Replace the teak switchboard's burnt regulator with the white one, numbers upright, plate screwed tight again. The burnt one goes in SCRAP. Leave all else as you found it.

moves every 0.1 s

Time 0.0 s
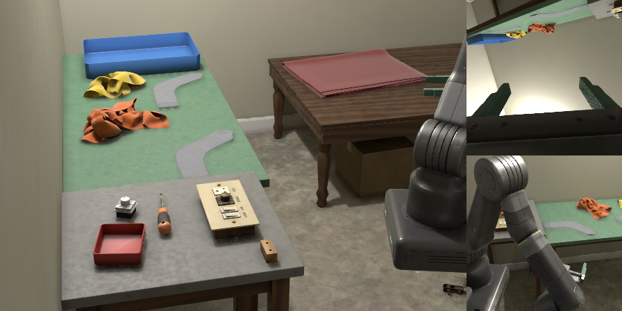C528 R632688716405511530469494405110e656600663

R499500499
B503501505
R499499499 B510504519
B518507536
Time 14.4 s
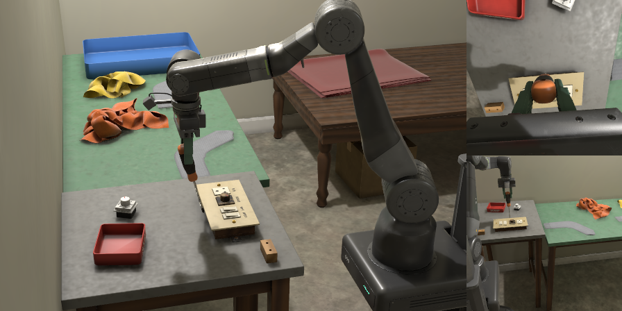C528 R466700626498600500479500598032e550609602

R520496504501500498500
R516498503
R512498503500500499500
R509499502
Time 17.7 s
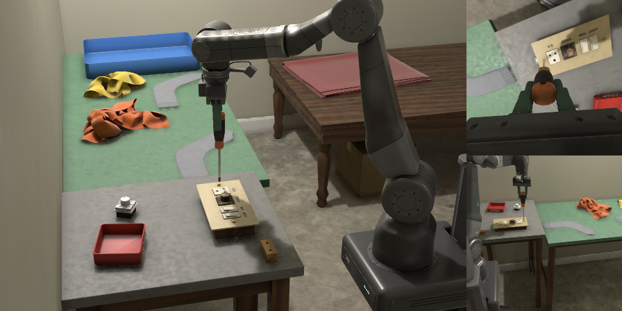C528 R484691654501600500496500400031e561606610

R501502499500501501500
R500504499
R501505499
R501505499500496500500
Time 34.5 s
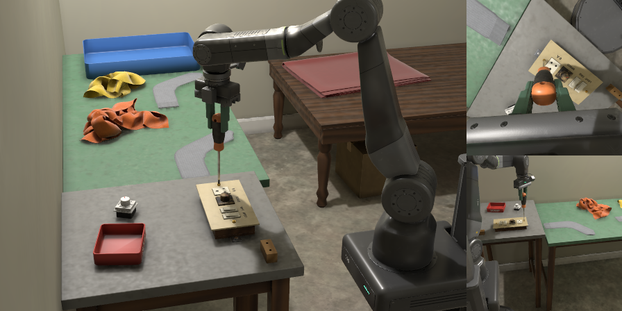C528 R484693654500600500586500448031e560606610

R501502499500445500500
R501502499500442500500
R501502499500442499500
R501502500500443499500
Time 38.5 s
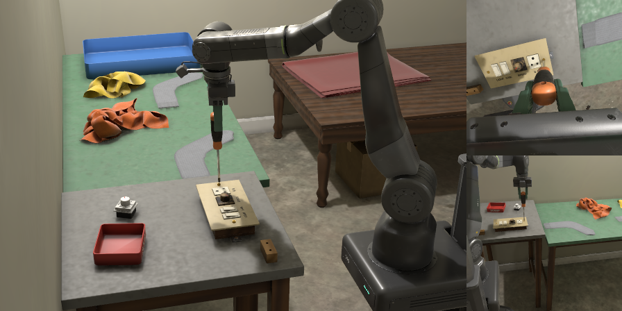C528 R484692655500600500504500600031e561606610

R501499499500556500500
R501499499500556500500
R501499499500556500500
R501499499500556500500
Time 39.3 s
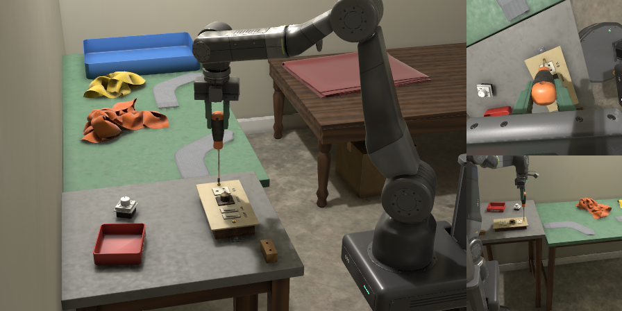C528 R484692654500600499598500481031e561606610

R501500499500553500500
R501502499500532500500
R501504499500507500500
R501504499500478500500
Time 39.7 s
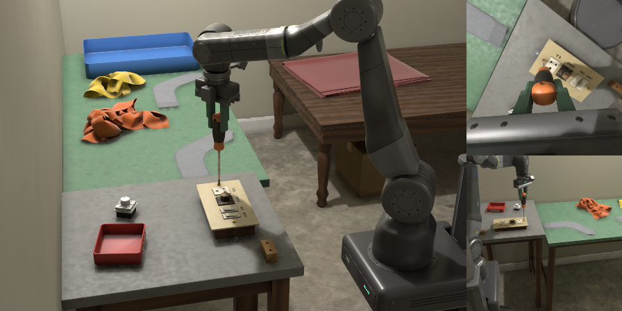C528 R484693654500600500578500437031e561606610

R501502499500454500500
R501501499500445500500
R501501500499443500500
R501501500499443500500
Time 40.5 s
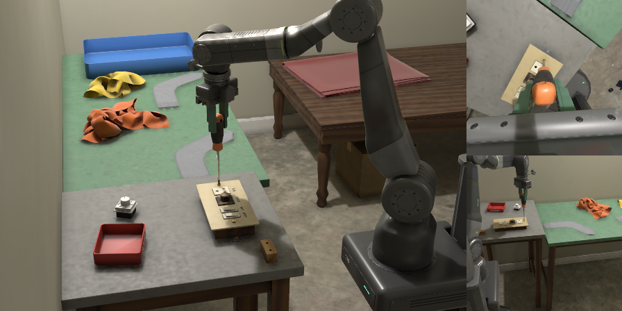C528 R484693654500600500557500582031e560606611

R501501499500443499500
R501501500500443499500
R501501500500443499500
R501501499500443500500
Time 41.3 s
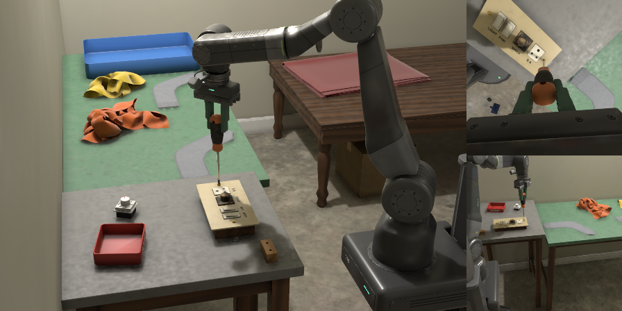C528 R483693654500600500409500542031e560606611

R501501499500443500500
R501501499500443500500
R501501499500443500500
R501501499500443500500
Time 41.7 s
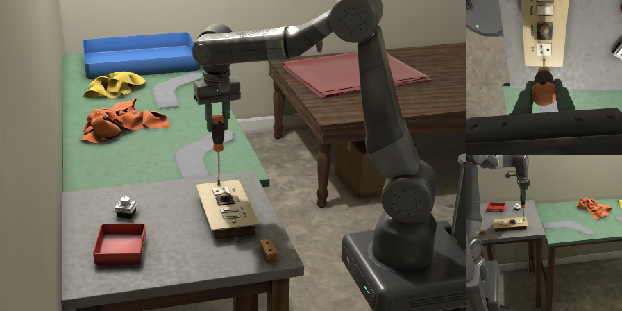C528 R484693654500600500409500459031e560606610

R501501499500447500500
R501501499500467500500
R501501499500488500500
hold
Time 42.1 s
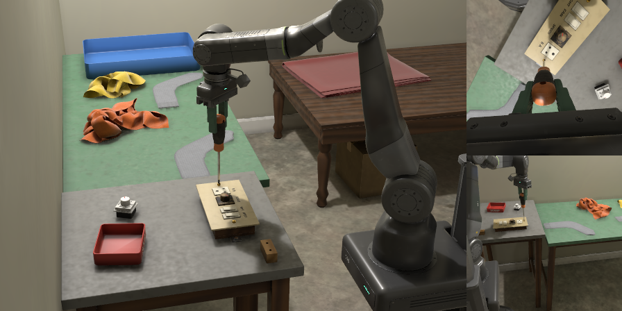C528 R484693654499600500441500419031e561606610

hold
R500497499500501500500
R500494499500507500500
R501495500500526500500
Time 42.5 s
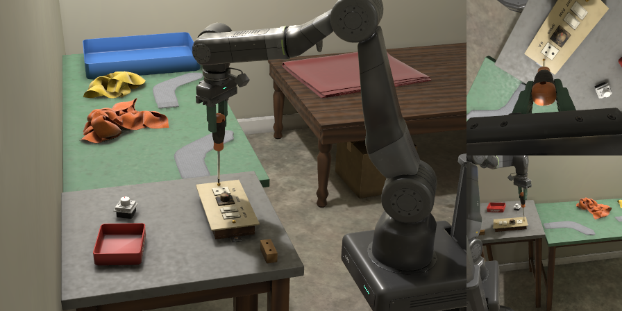C528 R483692654500600500437500422031e561606610

R501497500500546500500
R501499500500555500500
R501499499500556500500
R501499500500556500500
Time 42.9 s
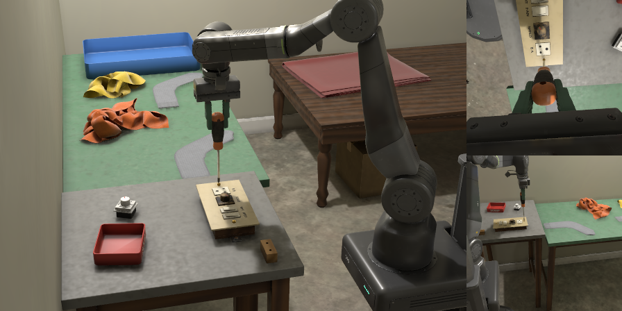C528 R483692654500600500401500488031e561606610

R501499500500556500500
R502499500500556500500
R502499499500556500500
R501499499500556500500
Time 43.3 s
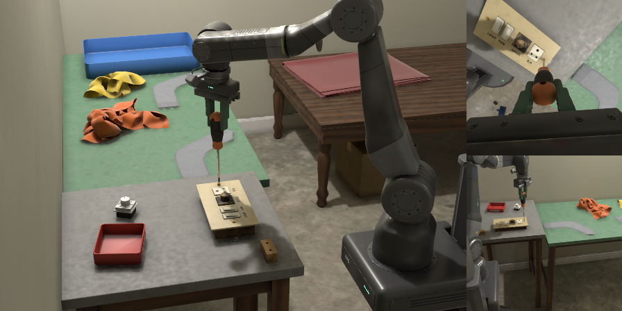C528 R484692654500600500426500568031e561606610

R501499499500556500500
R501499499500557500500
R502499499500557500500
R502499499500556500500
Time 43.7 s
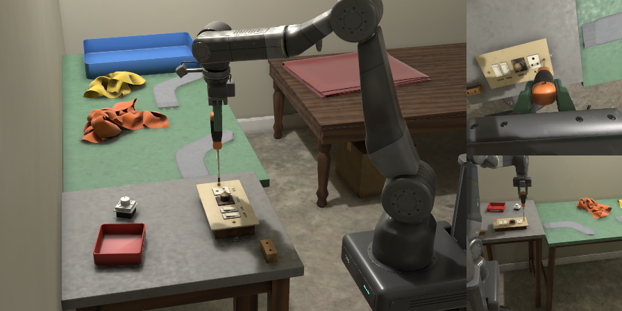C528 R484692654500600500504500600031e561606610

R501499500500556500500
R501499499500556500500
R501499499500556500500
R501499499500556500500
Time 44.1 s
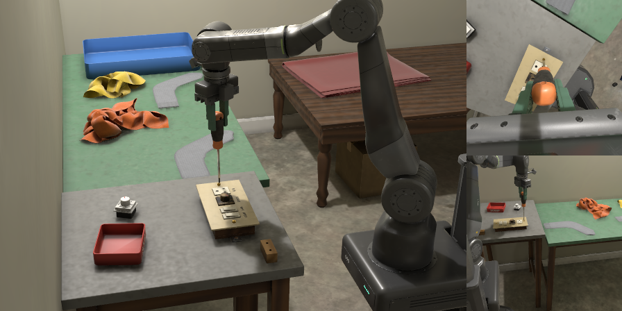C528 R484692654501600500578500562031e560606610

R501499499500556500500
R501499499500556501500
R501499499500557501500
R501499499500557500500
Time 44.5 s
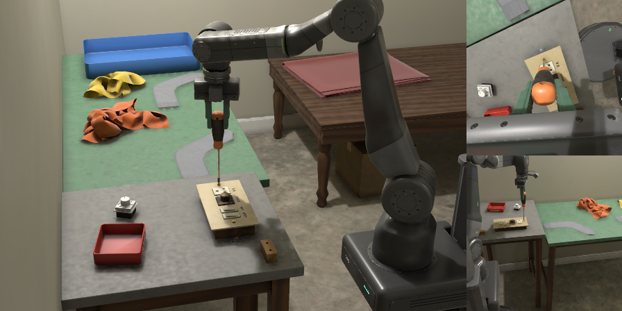C528 R484692654500600499598500480031e561606610

R501500499500552500500
R501502499500532500500
R501504499500507500500
R501504500500478500500
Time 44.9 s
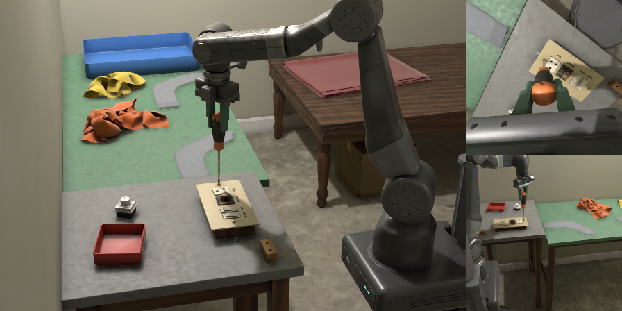C528 R484693654500600500578500437031e561606610

R501502499500454500500
R501501499500445500500
R501501499500443500500
R501501500500442500500
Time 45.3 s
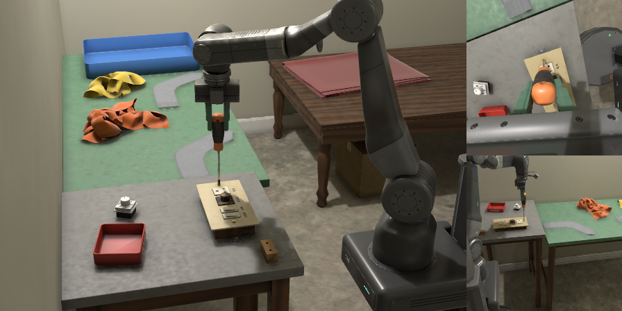C528 R484693654500600500600500509031e561606610

R501501500500442500500
R501501500500443499500
R500501499500443499500
R501501499500443499500
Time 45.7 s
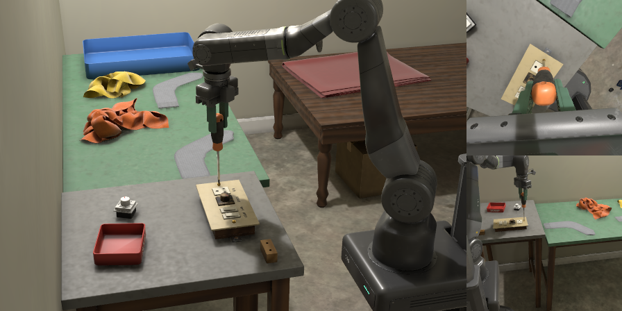C528 R484693654500600500557500582031e560606611

R501501499500443500500
R501501500500442500500
R500501500500442499500
R500502499500443499500
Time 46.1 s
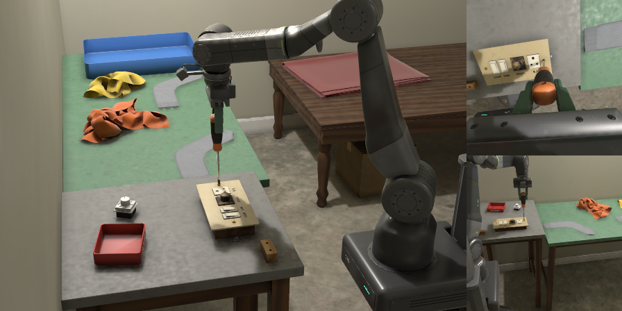C528 R484693655500600500474500597031e560606611

R501502499500443500500
R501502499500443500500
R501502499500443500500
R501502499500442500500
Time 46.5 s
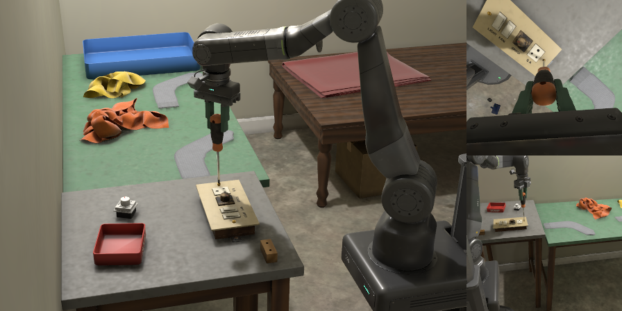C528 R484693654500600500410500543031e560606610

R501502499500442500500
R500502499501443500500
R500502499501443500500
R501502499500442500500
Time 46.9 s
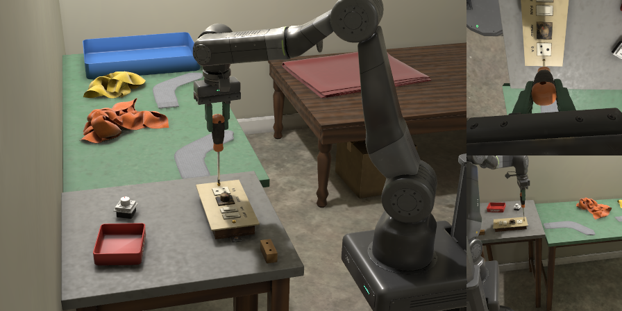C528 R484693654499600501409500459031e560606610

R501502499500446500500
R501502499500467500500
hold
R501502500500498500500
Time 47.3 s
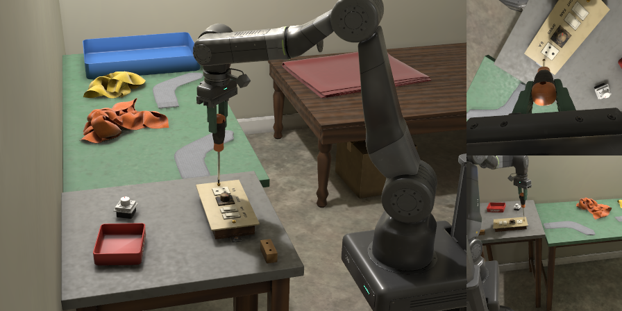C528 R484693654499600500441500419031e561606610

hold
R500501499
R500498499500501500500
R501495499500507500500
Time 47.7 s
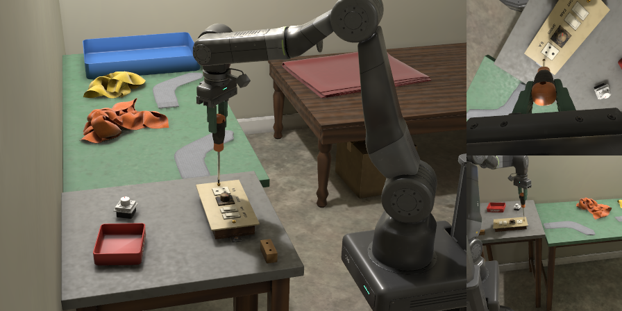C528 R484693654499600500441500420031e561606610

R501494500500526500500
R501497500500546500500
R501499500500555500500
R501499500500556500500
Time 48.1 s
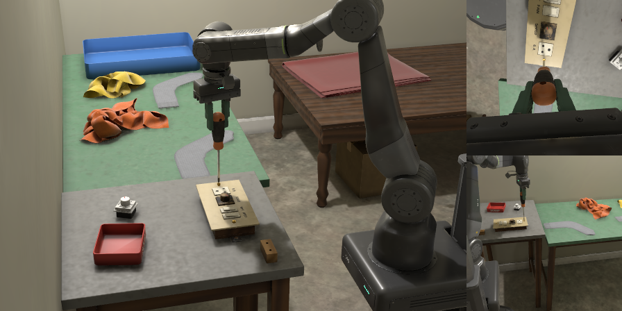C528 R484692654500600500405500467031e561606610

R501499499500556500500
R501499499500556500500
R501499500500556500500
R501499500500556500500
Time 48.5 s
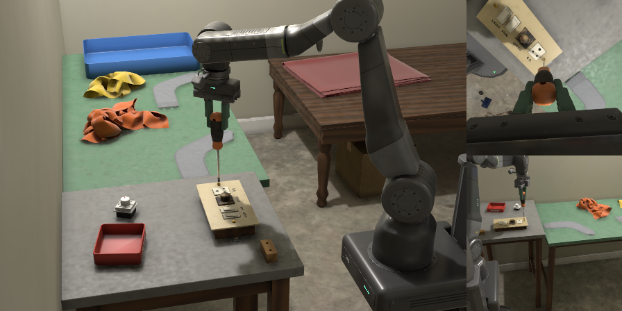C528 R484692654500600500414500550031e561606610

R501499499500556500500
R502499499500556500500
R502499499500556500500
R502499499500556500500
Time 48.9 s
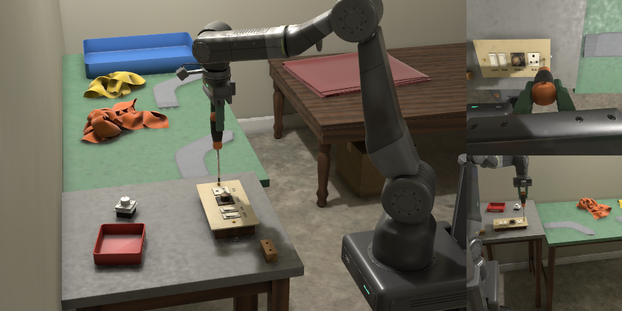C528 R484692654500600500482500598031e561606610

R501499499500557500500
R501499499500557500500
R501499499500556500500
R501499499500556500500
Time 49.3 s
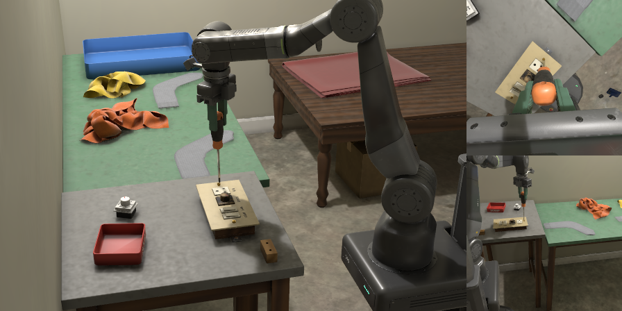C528 R484691654501600500563499577031e560606610

R501499499500556500500
R501499499500556501500
R501499499500556501500
R501499499500556500500
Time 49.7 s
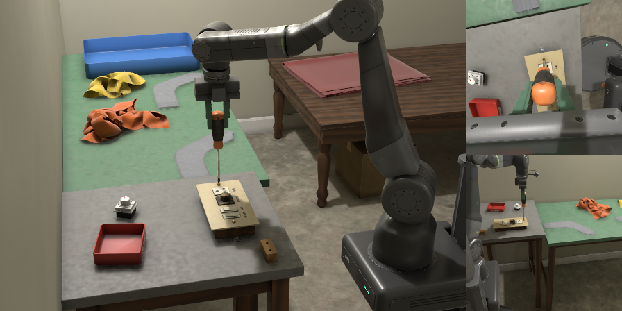C528 R484691654500600499600500502031e561606610

R501499499500557500500
R501500499500553500500
R501502500500532500500
R501505500500507500500
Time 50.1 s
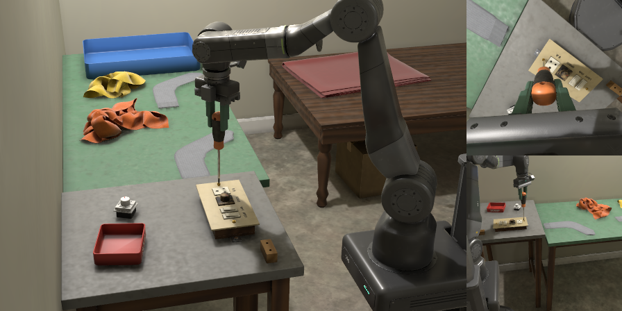C528 R484692654500600499577499437031e560606611

R501504499500478500500
R501501499500454500500
R501502499500444500500
R501502499500443500500
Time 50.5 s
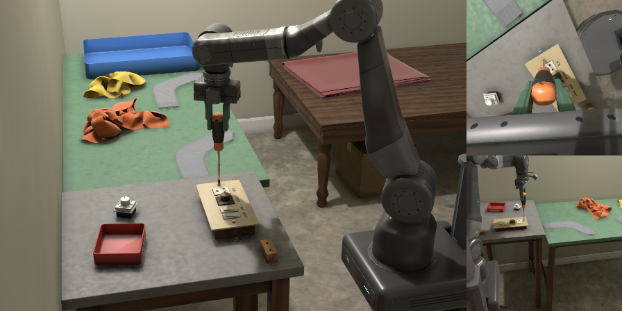C528 R484693654500600500599500487031e560606610

R501502500500443500500
R501502500499442500500
R501502500500442500500
R500502499500443499500
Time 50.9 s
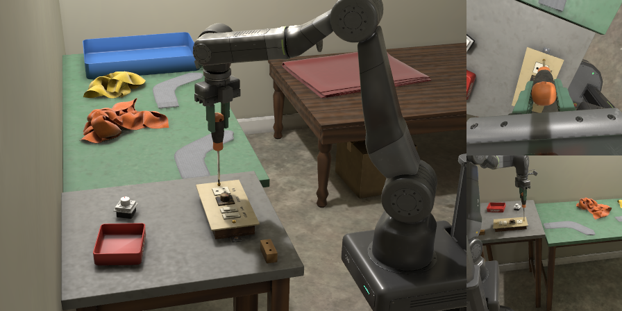C528 R484693654500600500574500568031e561606611

R500502499500443499500
R501502499500442500500
R501502499500442500500
R500502499500443499500
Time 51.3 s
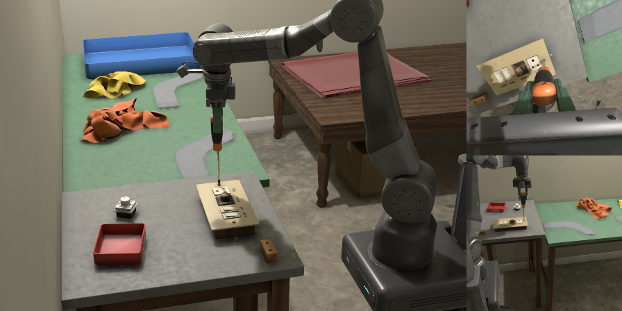C528 R484693654500600500496500600031e560606610

R500502499500443499500
R501502499500442500500
R501502499500442500500
R501502499500442500500
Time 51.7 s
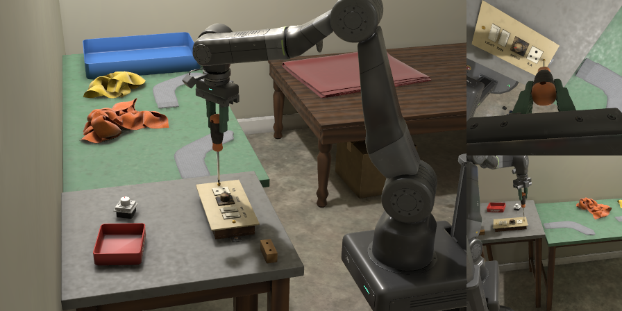C528 R484693654500600500421499561031e560606610

R500502499500443500500
R500502499500443500500
R501502499500442500500
R501502499500442500500
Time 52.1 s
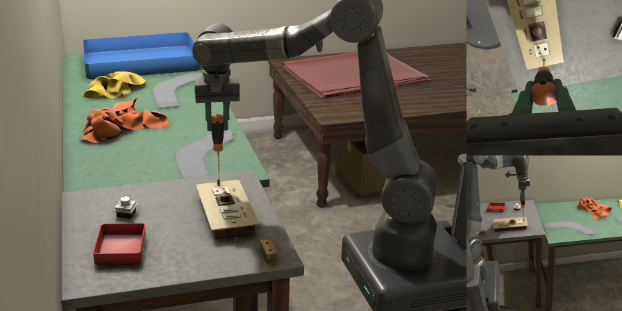C528 R484693654499600500402499479031e560606610

R501502499500443500500
R501502499500447500500
R501502499500466500500
hold
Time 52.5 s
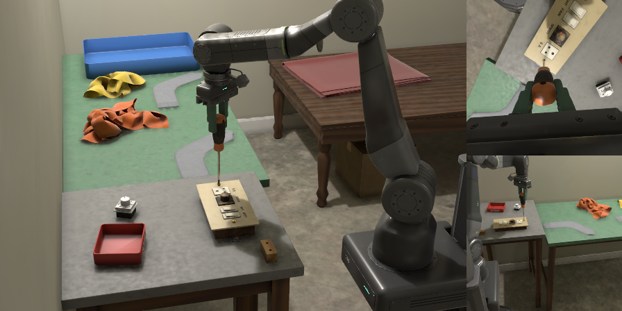C528 R484693654499600500439499420031e561606610

hold
R500502499500499500500
hold
R500501500
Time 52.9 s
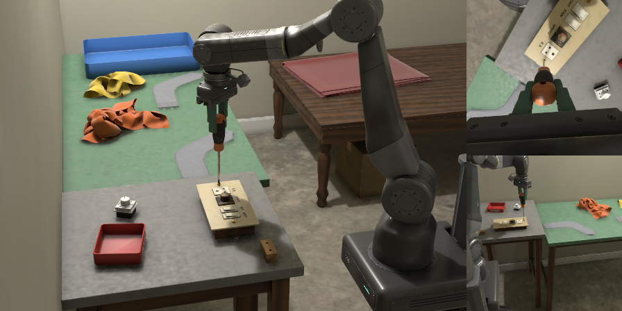C528 R484693654500600500441500419031e560606610

R501496500
R501490499500504500500
R501484499501523500500
R501484497500542500500
